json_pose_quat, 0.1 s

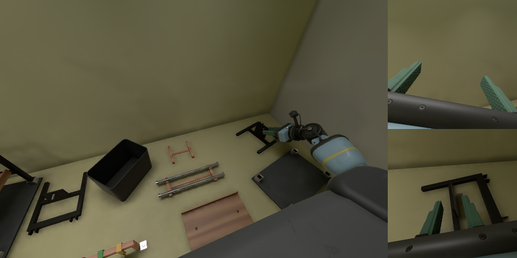R 560 -582 77, 79 20 -57, 24 -97 0, 36. L 405 402 619, 99 -12 -7, -14 -92 -37, 110. Base. Head -20 44. Camera 160 -28 637, 68 -25 -70, -34 -94 0
{"right": {"position": [0.560, -0.582, 0.077], "rotation": [0.055, -0.881, -0.108, -0.458], "gripper": 0.036}, "left": {"position": [0.405, 0.402, 0.619], "rotation": [0.087, -0.708, 0.179, -0.677], "gripper": 0.110}, "base": [0.000, 0.000, 0.000], "head": [-0.348, 0.769]}

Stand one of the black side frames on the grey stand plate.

{"right": {"position": [0.572, -0.579, 0.056], "rotation": [0.053, -0.881, -0.105, -0.459]}}
